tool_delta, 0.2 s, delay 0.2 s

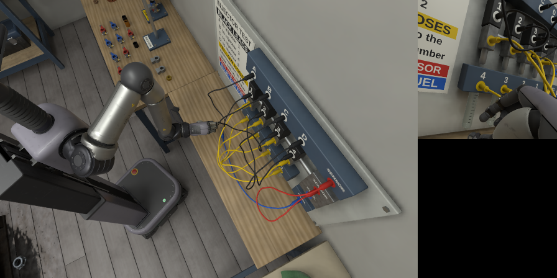R -52 901 447, 60 63 49, 80 -48 -37, 9, tips 12 24 105, 13 55 105, 5 37 62, -8 34 56. Base. Camera 1819, -8 92 38, 100 8 0

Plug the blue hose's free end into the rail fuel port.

R472488508537504509501t500500500i500500500m500500500r500500500 B500500500
